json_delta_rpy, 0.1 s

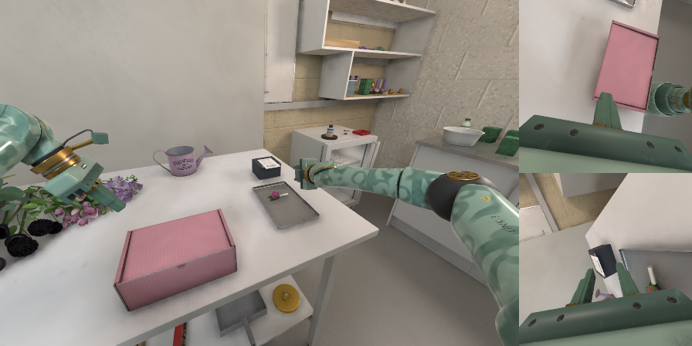R 738 -467 1007, 90 -15 -42, -40 13 -91, 38. L 634 116 1092, -1 -48 -88, -100 -2 2, 0. Base. Head -24 27. Camera 167 -36 1360, 81 -37 -45, -41 -91 0

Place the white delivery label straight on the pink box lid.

{"base": {"forward": 0.7, "left": -14.5, "turn_left": 1.2}}
